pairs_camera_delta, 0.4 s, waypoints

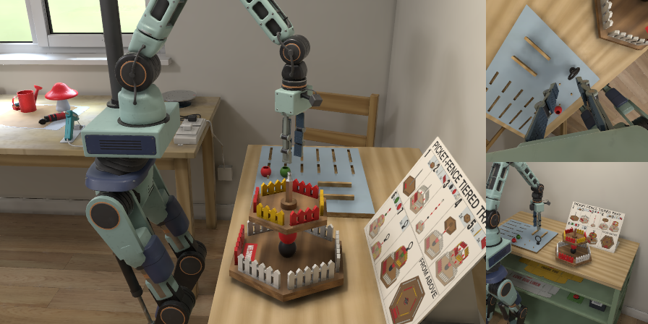R 137 -27 1369, 2 91 40, -61 33 -72, 45. Base. Camera 701, -2 -91 -41

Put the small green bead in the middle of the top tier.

position x=-5 y=+15 z=+163 rotation rx=+0.6 ry=+0.2 rz=-0.3 | base forward=+0 left=+0 turn_left=+0.0
